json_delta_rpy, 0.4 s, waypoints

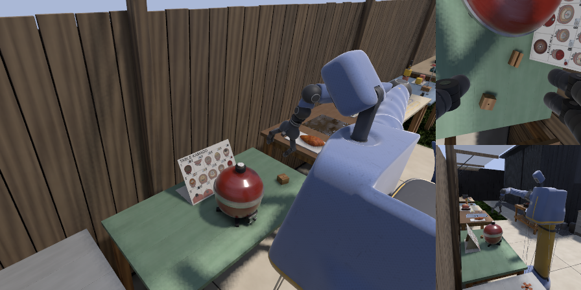R 560 -430 430, 37 3 -93, 93 5 37, 90, tips 0 -57 177, 15 55 178, -15 55 178. Base. Camera -162 720 1211, 62 -59 -51, -68 -74 3

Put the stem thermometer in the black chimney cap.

{"done": true}
